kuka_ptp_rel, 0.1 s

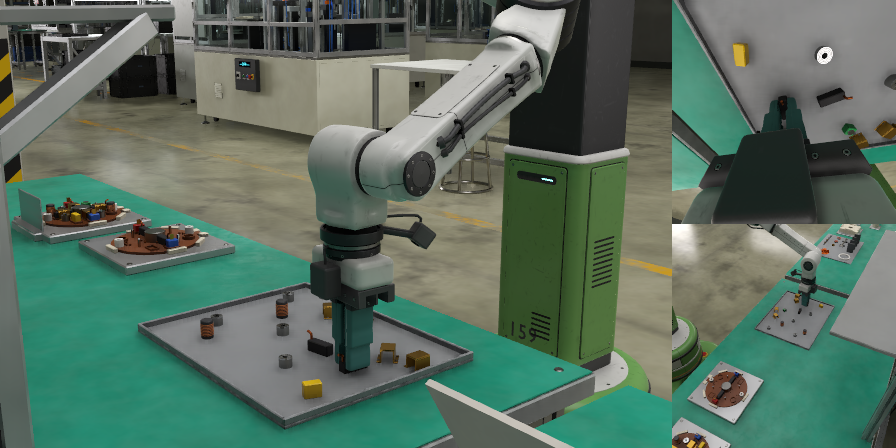R joints -84 59 108 68 -65 -64 10, 690 301 23, 0 0 -100, -8 -100 0, 11. Torso joints 602. Base. Camera 1264 1003 411, -60 -76 -25, -78 62 -1

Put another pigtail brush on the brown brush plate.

PTP_REL {A1 -0.23, A2 0.36, A3 -0.07, A4 0.74, A5 -0.06, A6 -0.43, A7 -0.31}
GRIP(0.0)
